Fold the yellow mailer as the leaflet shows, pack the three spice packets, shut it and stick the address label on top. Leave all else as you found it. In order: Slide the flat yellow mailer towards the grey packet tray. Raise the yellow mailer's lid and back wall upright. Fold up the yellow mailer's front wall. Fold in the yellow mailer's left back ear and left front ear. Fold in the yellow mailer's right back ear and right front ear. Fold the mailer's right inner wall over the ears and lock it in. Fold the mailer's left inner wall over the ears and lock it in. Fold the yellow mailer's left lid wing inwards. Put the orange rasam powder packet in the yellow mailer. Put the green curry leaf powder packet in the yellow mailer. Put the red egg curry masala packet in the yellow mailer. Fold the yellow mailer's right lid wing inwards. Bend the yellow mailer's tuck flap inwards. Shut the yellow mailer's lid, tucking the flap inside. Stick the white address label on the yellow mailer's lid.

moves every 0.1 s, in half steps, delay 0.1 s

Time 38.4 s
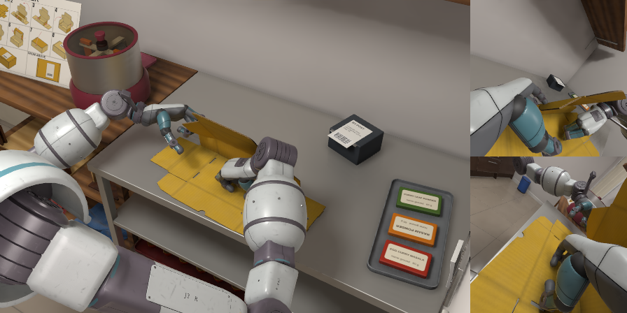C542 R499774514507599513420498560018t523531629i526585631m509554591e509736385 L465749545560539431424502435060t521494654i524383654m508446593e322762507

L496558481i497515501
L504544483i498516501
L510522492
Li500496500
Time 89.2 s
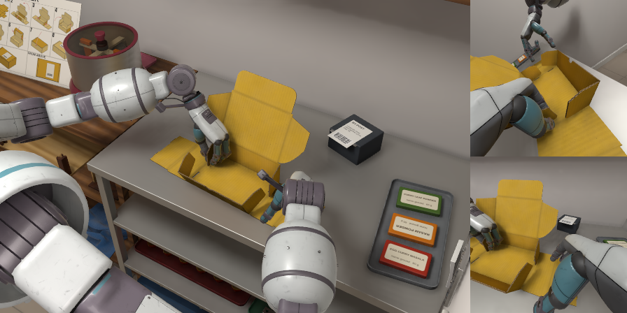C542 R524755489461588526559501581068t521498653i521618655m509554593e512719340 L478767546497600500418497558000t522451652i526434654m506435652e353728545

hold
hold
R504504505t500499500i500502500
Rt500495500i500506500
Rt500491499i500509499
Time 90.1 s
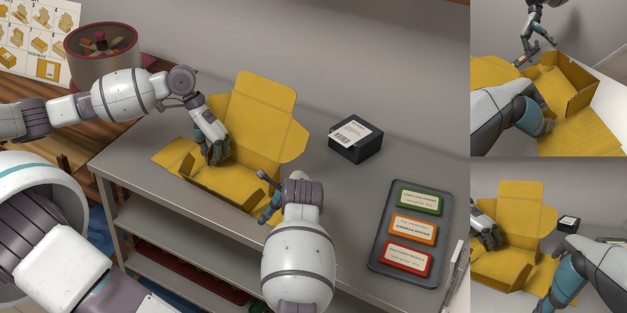C542 R524755489461588527558501581084t521487652i521629653m509554593e512719340 L478767546497600500418497558000t522451652i526434654m506435652e353728545

hold
hold
R523504505495490489500t500509502i499491502
R542504506492478476500t500513502i499489502
R551502507493474471500t500515501
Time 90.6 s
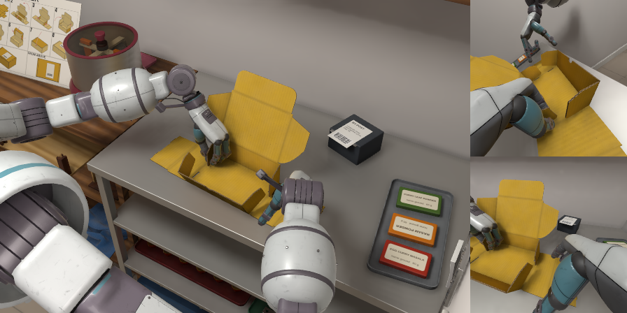C542 R525755489463590525556501583083t521488652i522627654m509554593e513718341 L478767546497600500418497558000t522451652i526434654m506435652e353728545

R548502508494472472500t500513500i500493500
R543502507496470473500t500510500i500492500
R541504508498470474500t500510500i500490500
R535506509500468478500t500509496i500490499
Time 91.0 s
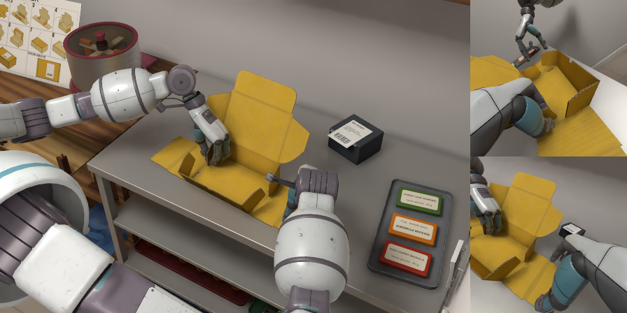C542 R536755489479597515537494593059t521505653i521614655m509554593e517715345 L478767546497600500418497558000t522451652i526434654m506435652e353728545

R532504509502466479500t501511489i500490495
R531506508502466482500t502510485i501490489
R528506509504464483500t502506489i501495492
R525508509504462486500i502496492
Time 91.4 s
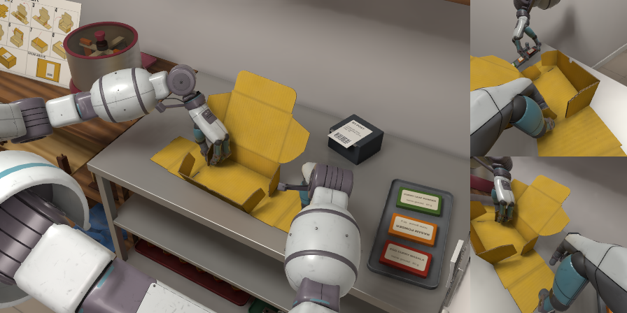C542 R542755490491599512512489599038t522519644i521600650m509554593e519714349 L478767546497600500418497558000t522451652i526434654m506435652e353728545

R522506510502462489500t500501497i502497493
R518508509503462492500t498500500i501498495
R515510510502462494500t500499500
R512522510499460497500t500499501
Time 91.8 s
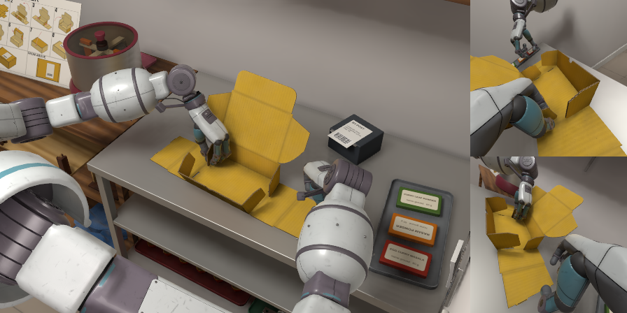C542 R547756491496599513483486598032t523522638i524595640m509554593e520714354 L478767546497600500418497558000t522451652i526434654m506435652e353728545

R508534513500460500500
R502558511500464500500
R499568509498468499500
R498558506497480501500
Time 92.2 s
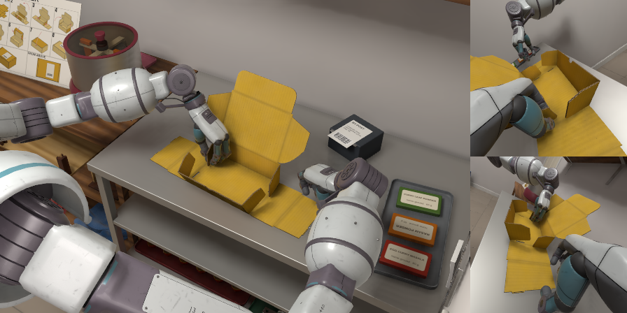C542 R547764492494599513453486587034t523521639i523596640m509554593e519720366 L478767546497600500418497558000t522451652i526434654m506435652e353728545

R501538506
R502528504
R502526504
R502518504
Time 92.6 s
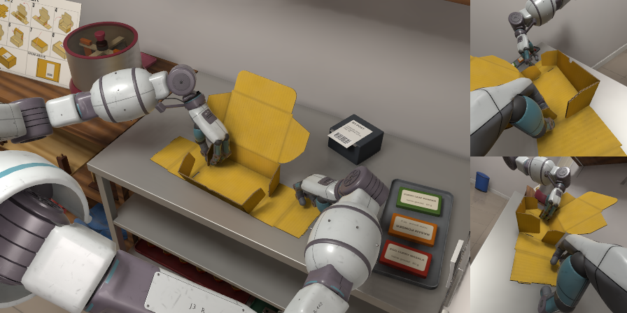C542 R547771493493599512448486584034t523521638i523596640m509554593e518722368 L478767546497600500418497558000t522451652i526434654m506435652e353728545

hold
hold
R497512508
R491510513t501500501
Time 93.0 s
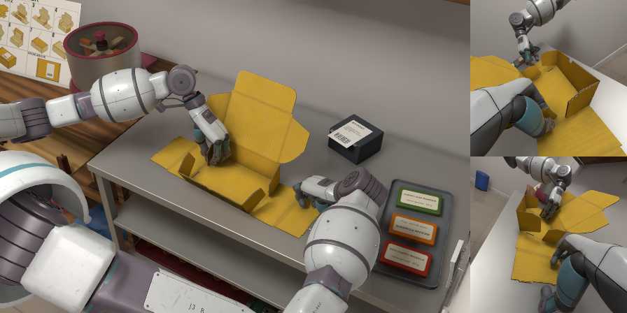C542 R547771493493599511448487585033t523521638i523596640m509554593e518722368 L478767546497600500418497558000t522451652i526434654m506435652e353728545

R487510516e499500502
R490508515499500504500
R499506512492500516500
R505506511483498529500
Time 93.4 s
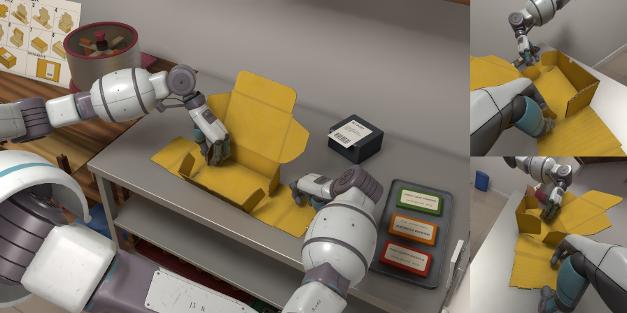C542 R544771494493599511448487585034t523521638i523596640m509554593e518722369 L478767546497600500418497558000t522451652i526434654m506435652e353727545

R505506511479492532500t502500501
R501506510481480528500
R493506507486462517500t502501500
R486506503493446507500t502501500
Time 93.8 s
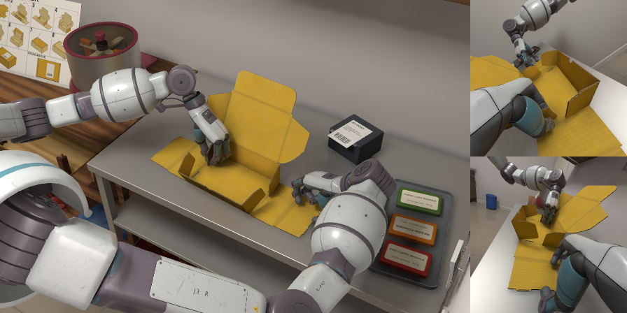C542 R544770495472596495442487580035t523520639i523596640m509554593e520720388 L478767546497600500418497558000t522451652i526434654m506435652e353727545

R484506499497440501500
R485504497497442501500t501502500
R488500499497458501500
R494496506500476500500t501503499
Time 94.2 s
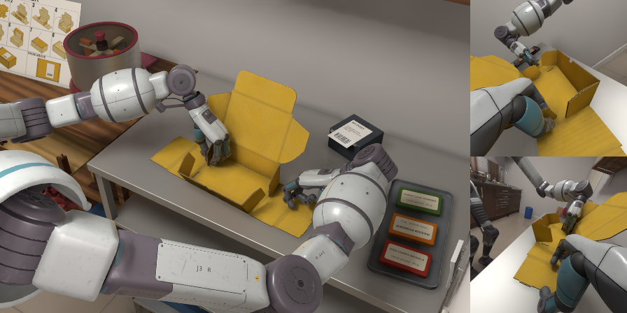C542 R541770493475595484417487554035t524519639i523596640m509554593e520717399 L478767546497600500418497558000t522451652i526434654m506435652e353727545

R497488508506498499500t500504498
R501482510511514498500
R501478510515522496500t498505498e506504440
R498476511519522496500t497505497
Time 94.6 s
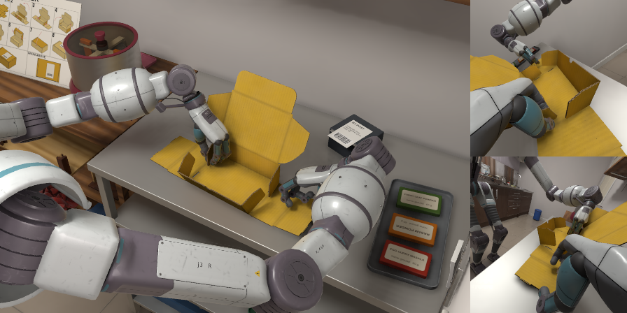C542 R541767493477596487414486550036t526519639i523596640m509554593e521717398 L478767547497600500418497558000t522451652i526434654m506436652e353727545

R494472513522518500500
R490472515522512503500t496505497
R488472518523510505500t496505498
R486474522522508507500
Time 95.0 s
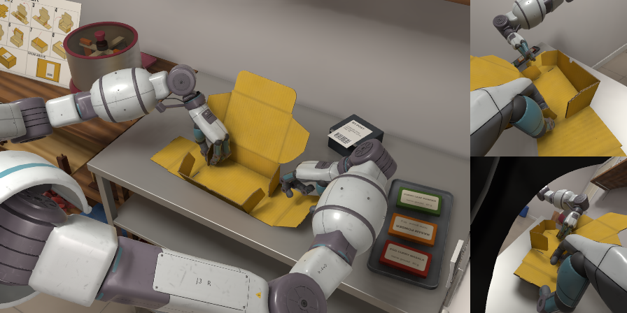C542 R540761495478598503421480558034t525521638i523596640m509554593e521718387 L478767547497600500418497558000t522451652i526434654m506436652e353727545

R485476523518504509500
R482480527515502510500t497502500
R481486528514500512500
R482490527511500512500t497501501
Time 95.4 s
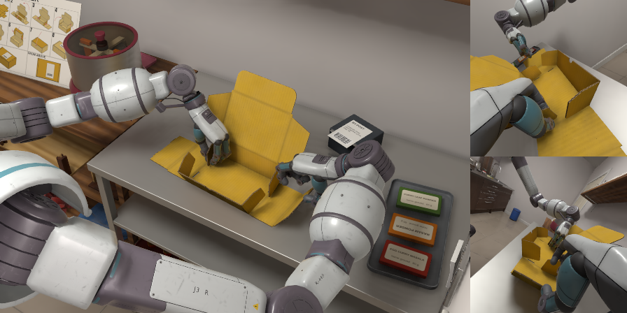C542 R536754499474595517424469557032t523523637i523596640m509554593e520721383 L478767547497600500418497558000t522451652i526434654m506435652e353727545

R486496524509500511500t498501501
R490502519507500507500t499500501
R496504514t500500501
hold
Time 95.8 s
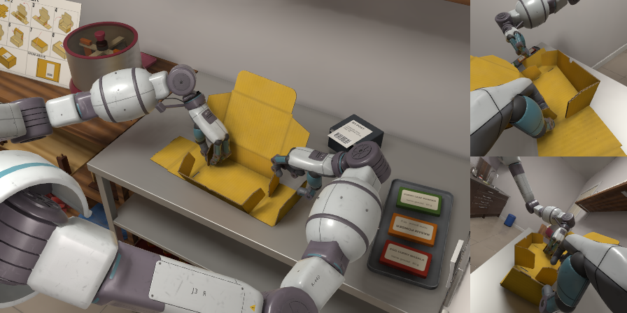C542 R532752503468592524426460555032t521522638i523596640m509554593e518724385 L478767547497600500418497558000t522451652i526434654m506435652e353727545

Rt501500501
hold
R506506502497504501500t502500500
R524498485489522495500t502500500e511484457
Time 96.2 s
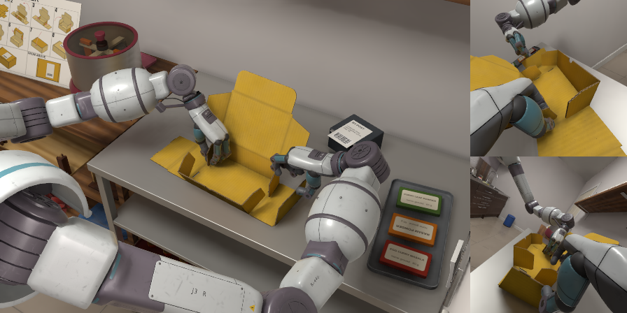C542 R532752503468592524427460555033t522522638i523596640m509554593e518724385 L478767547497600500418497558000t522451652i526434654m506435652e353727545

R544492467478540490500e519468424
R549492455472550491500t502500500
R543500454472552496500
R534506453471554500500t500499500
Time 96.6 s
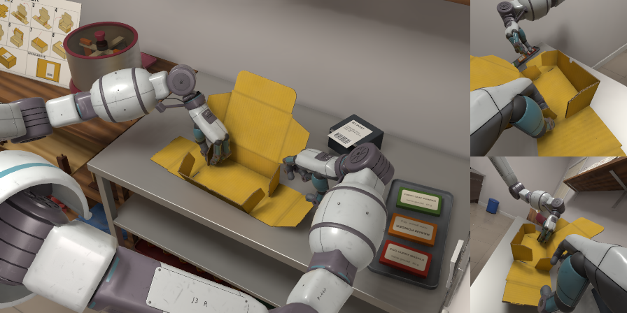C542 R541750494480597514448477582033t524521638i523596640m509554593e521717368 L478767547497600500418497558000t522451652i526434654m506435652e353727545

R526510450473554504500
R521512449476554508500
R519514453478554512500
R516512458484556513500
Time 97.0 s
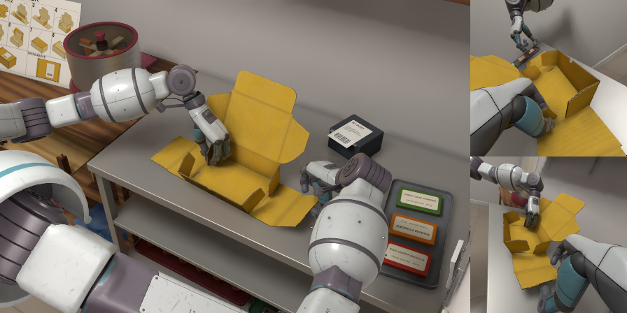C542 R544751483480598505481491598034t524521638i523596640m509554593e522712356 L478767547497600500418497558000t522451652i526434654m506435652e353727545

R514512464488558511500
R513512466491558511500e494456429
R509514468493558510500
R508518469497558512500
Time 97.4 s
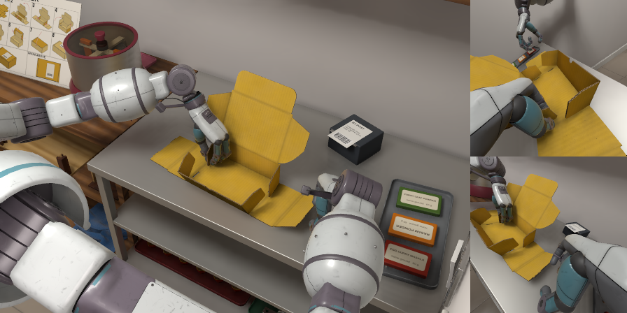C542 R546753474474596507529501596034t524521638i523596640m509554593e520701337 L478767547497600500418497558000t522451652i526434654m506435652e353727545

R509526472499556516500
R512550486505542522500
R511572498511526524500
R508560506509512518500
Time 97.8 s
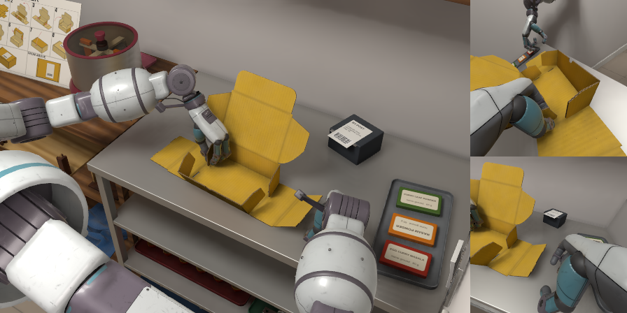C542 R547762470464591520556504582034t524521638i523596640m509554593e517700330 L478767547497600500418497558000t522451652i526434654m506435652e353727545

hold
R504504505500502500500
hold
hold
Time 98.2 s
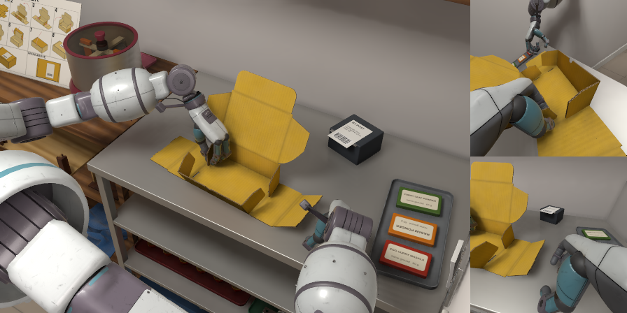C542 R547764471462590523558504581034t524521638i523596640m509554593e516701330 L478767547497600500418497558000t522451652i526434654m506435652e353727545

hold
Rt500497503i499504505
Rt501488511i498515512
Rt502477514i498526513
Rt500472510i500527507
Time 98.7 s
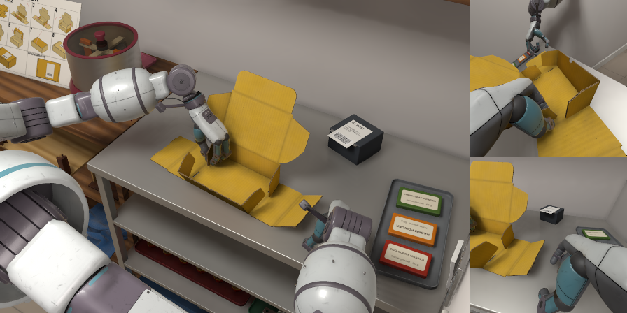C542 R547764471462590522558504581054t525509649i521612652m509554593e516701330 L478767547497600500418497558000t522451652i526434654m506435652e353727545

Rt499478503i500515502
Rt497488500i500506500
Rt497495499i500502500
hold
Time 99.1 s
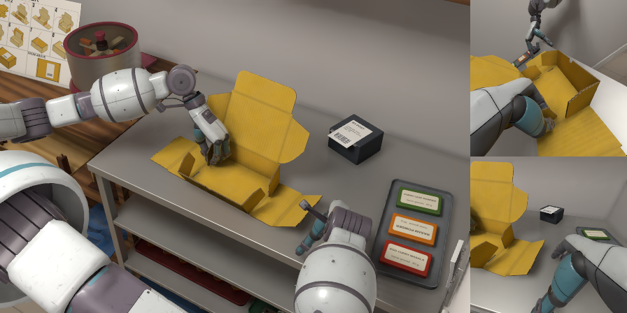C542 R547764471462590522558504581084t523487652i521628653m509554593e516701330 L478767547497600500418497558000t522451652i526434654m506435652e353727545

hold
R488518514503498507500t500505502i500498501
R473528526506498509500t500508502i500494502
R461528534506500509500i500491501
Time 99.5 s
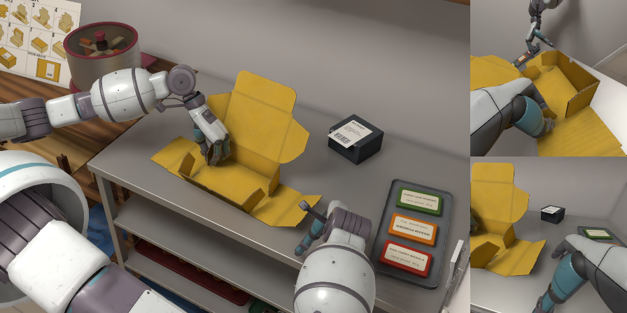C542 R544767473459588524557504582079t521491653i522627654m509554593e516704331 L478767547497600500418497558000t522451652i526434654m506435652e353727545

R459516537t500504500i500492501
R456510538501500503500t500503500i500495500
R460506536t500503500
R468506530t500502500i500496500m500500499
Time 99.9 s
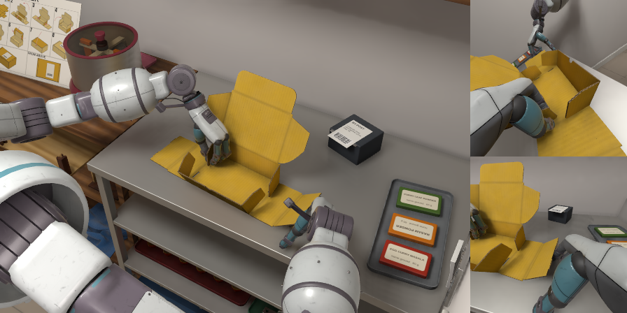C542 R536768479457587526558504582071t521496654i521619655m509554593e515708334 L478767547497600500418497558000t522451652i526434654m506435652e353727545

R473506526t500508501i500489501m500500497
R478506522t500515502i501483502m500499496e502506511
R482504519t500500499i500503500m500500501
R488496514t500495499i500509499
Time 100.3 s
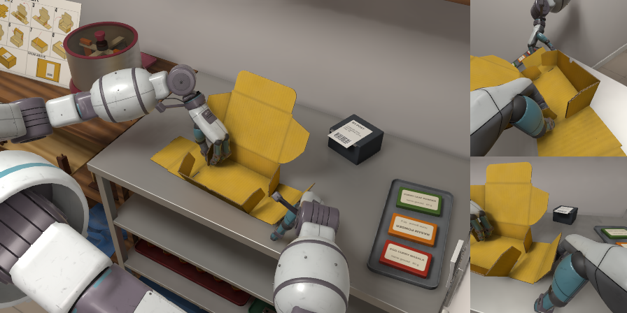C542 R530768484457587526558504581055t521506655i522608656m509554590e515711336 L478767547497600500418497558000t522451652i526434654m506435652e353727545

R494486508i500514498
R496470509i500508498
R493460514
R482452519501502496500
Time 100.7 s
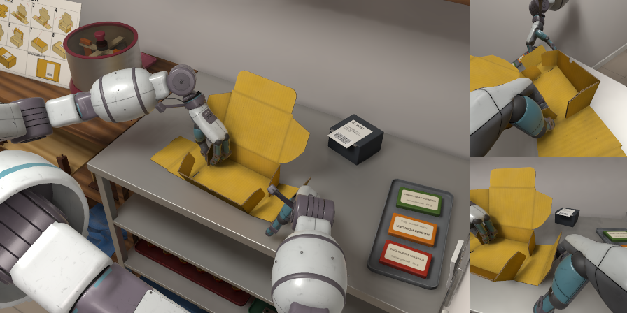C542 R527762485457587526558504581069t521498654i521621654m509554593e516710337 L478767547497600500418497558000t522451652i526434654m506435652e353727545

R475454524501504491500i501500500
R481472518
Ri502498501
R501504506
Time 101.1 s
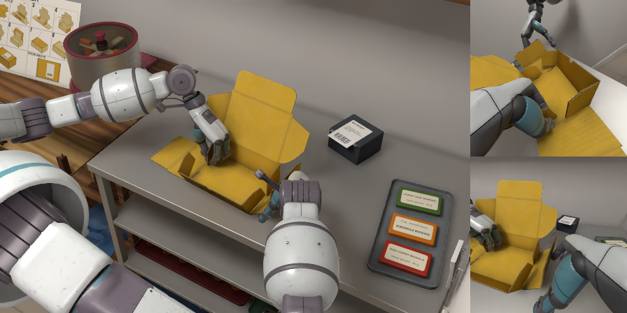C542 R524755488461588527560502580070t521498653i521622653m509554593e516710338 L478767547497600500418497558000t522451653i526434653m506436652e353727545

Ri501497502
R498504506501498498500i501497501
R480496513507500490500i501496501
R459486518512504482500i502496501
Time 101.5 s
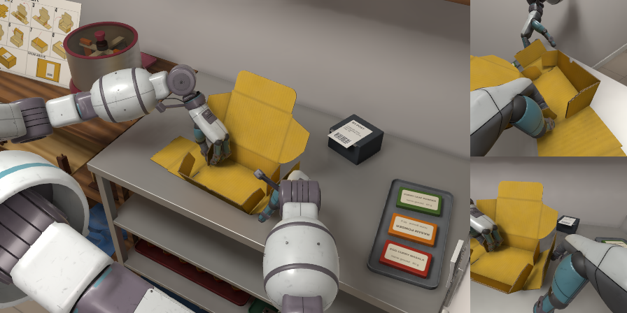C542 R522754489464589529560498580069t521498653i521620654m509554593e516710338 L478768547497600500418497558000t522451653i526434653m506436652e353727545

R449488519517506475500i502496501
R451496516516506472500
R455506513514506471500i501497500
R460508514513506470500
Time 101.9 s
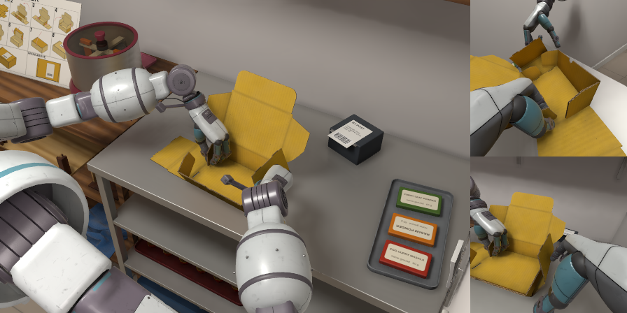C542 R514752492481590539561480576068t521498653i522618655m509554593e512715336 L478767547497600500418497558000t522451653i526434653m506436652e353727545

R463508516507506476500
R471506519502506482500
R483506522500504486500i500499500
R491508525498502489500
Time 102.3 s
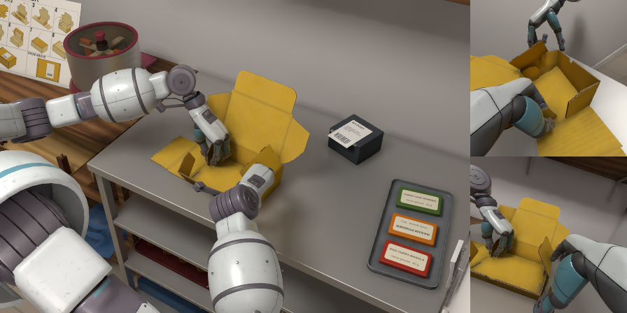C542 R507752495499590544560465572067t521498653i522616655m509554593e504730339 L478768547497600500418497558000t522451653i526434653m506436652e353727545

R502508530499498494500
R510508533499494497500i500501500
R515508532498492499500
R513508530499492502500i500502500
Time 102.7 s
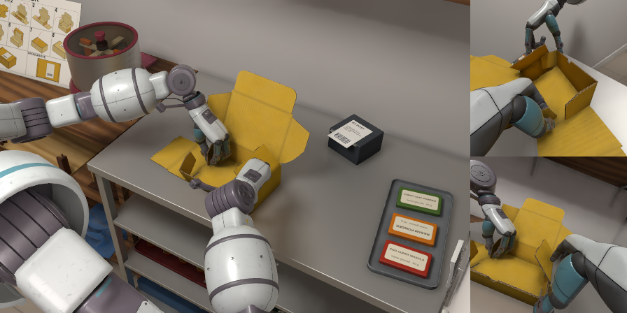C542 R507752500502590544557463573068t521497653i521617655m509554593e503732343 L478768547497600500418497558000t522451653i526434653m506436652e353727545

R512510529497490501500
R510512528497490498500
R502518526495494497500
R492522523492496494500t500502500e506504528
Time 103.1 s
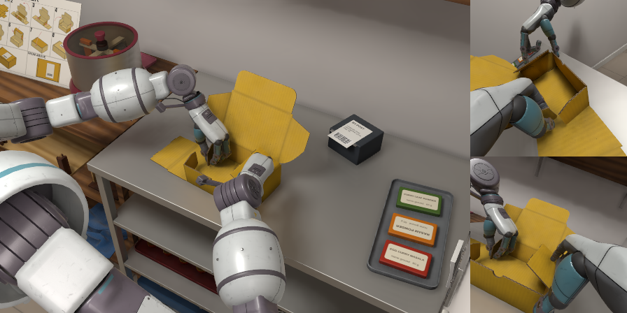C542 R509753505501591542552463577070t521496653i521618654m509554593e506732348 L478767547497600500418497558000t522451653i526434653m506436652e353727545

R488524521486496496500
R491524521482492495500t500504500i502499501
R497522519476488496500t501504500i502498501
R503514517471484497500t501504500i502497501
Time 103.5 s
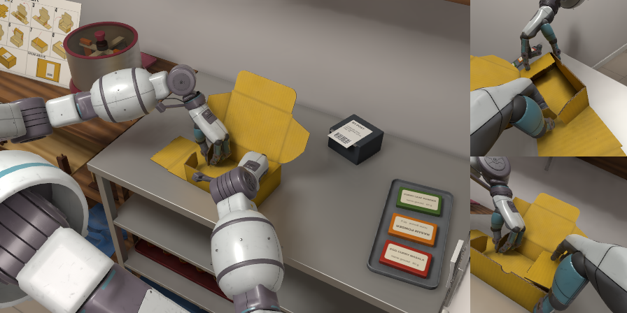C542 R506757508503595532546470584071t521496653i522621654m509554593e509730356 L478767547497600500418497558000t522451653i526434653m506436652e353727545

R507506504468472501500t501504501i501496501
R511498491468460501500t500504501
R513494480472450498500i500496501
R513494477476444496500
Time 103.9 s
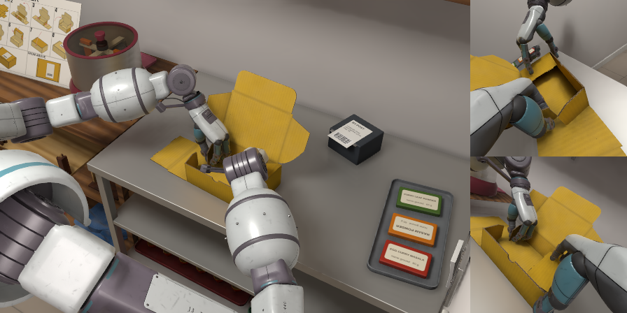C542 R507756506500599514527486595067t523499653i523620655m509554593e517722361 L478767547497600500418497558000t522451653i526434653m506436652e353727545

R516498479483440496500t499500500
R517500485489442498500t499498500i499496500
R514502493496464499500
R508506498497486501500
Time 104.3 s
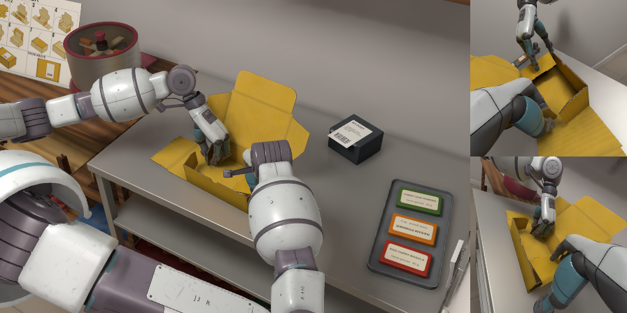C542 R509755501500600505485495599067t521498653i522618655m509554593e523710362 L478768547497600500418497558000t522451653i526434653m506436652e353727545

hold
R503506502
R505506503497496501500t500501500i500496500
R513506509497476501500t500504500i500494500
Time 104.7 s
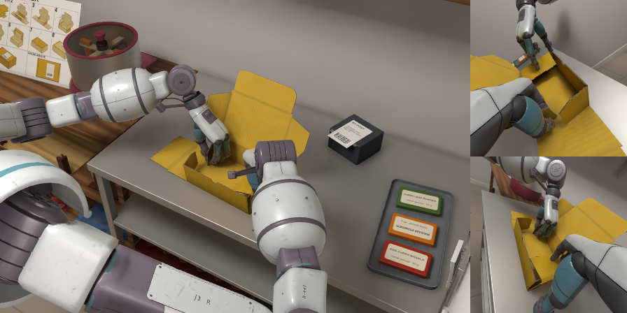C542 R510755501500600504482496598068t521498653i521618654m509554593e524710362 L478767547497600500418497558000t522451653i526434653m506436652e353727545

R522508514497454501500t500508500i500491500
R522508522499444502500t500510500i500489501
R518510524502444504500t500511500i500487501
R513510523504454505500t500510500i501486501
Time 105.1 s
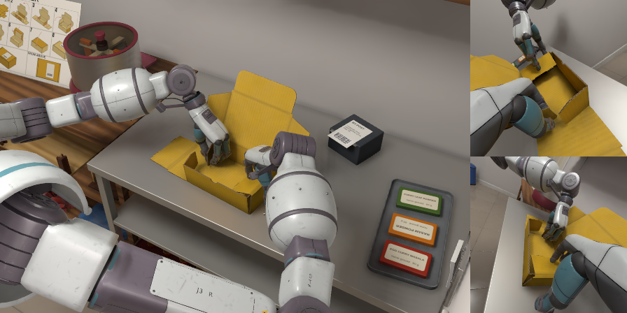C542 R512755504498600504452496588055t522507654i521610654m509554593e525710368 L478768547497600500418497558000t522451653i526434653m506436652e353727545

R507512522506466506500t500510500i501489500
R503512517507482507500t500509500i501490500
R501514513507494507500t500509500i501490500
R498516511511500509500t500497500i500499500
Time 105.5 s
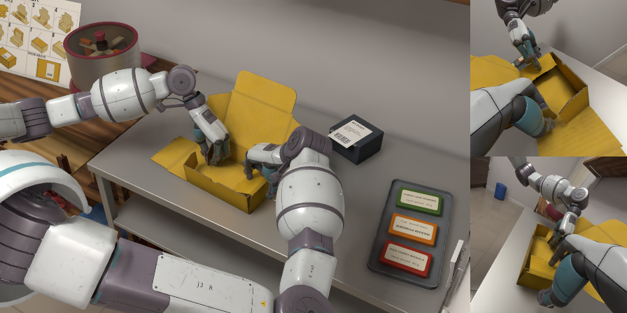C542 R513756507492599509435488575038t522518654i521599655m509554593e524713376 L478768547497600500418497558000t522451653i526434653m506436652e353727545

R496516509512502510500t500500499i500496499m500500498
R497516508509502508500i500498499m500500497
R499512509t500507499i500493499m500500497
R498514511497500498500m500500497
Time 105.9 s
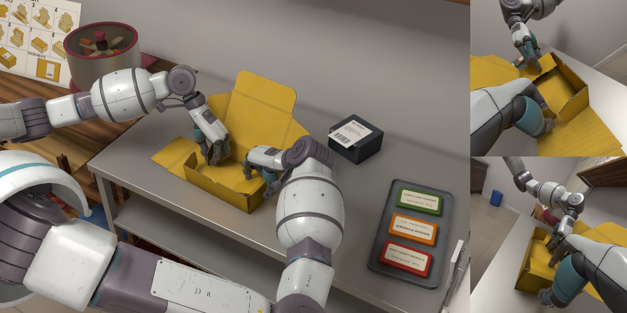C542 R511758509486598516437478574033t521520653i522593654m509554591e522717374 L478768547497600500418497558000t522451653i526434653m506436652e353727545

R498514511492500494500t500505500i500495500
R500512507493500496500t500504500i500496500
Rt500504500i500496500
Rt500505500
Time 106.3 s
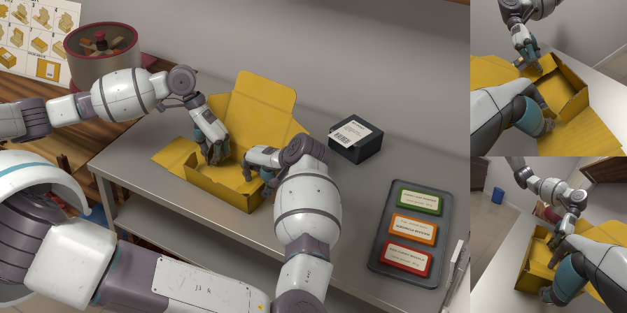C542 R511759510489598513436483575027t521524653i522589654m509554589e522717376 L478768547497600500418497558000t522451653i526434653m506436652e353727545

Ri501496500
Rt501505500i501495500m500500499
R502510504
R504514501502500501500t501506499
